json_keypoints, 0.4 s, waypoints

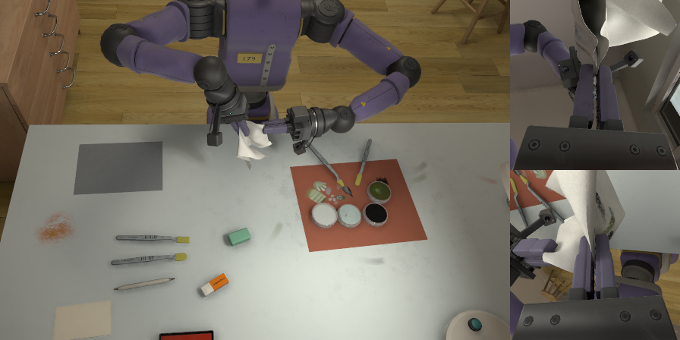R 372 -61 181, 7 41 -91, -15 -90 -42, 2. L 367 -7 186, 14 -99 2, 98 15 14, 3. Camera 983 -156 958, -54 12 -83, 8 99 9
{"right": {"points": [362.9, -110.9, 289.7, 373.4, -51.8, 185.2, 370.1, -71.2, 176.1]}, "left": {"points": [350.1, 111.9, 182.9, 378.8, -5.1, 187.2, 355.9, -8.5, 183.9]}}

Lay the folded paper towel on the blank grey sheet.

{"right": {"points": [361.9, -110.3, 290.2, 372.4, -51.7, 185.6, 369.4, -69.6, 177.1]}, "left": {"points": [345.6, 107.3, 190.4, 375.3, -9.5, 189.7, 355.4, -12.7, 186.6]}}
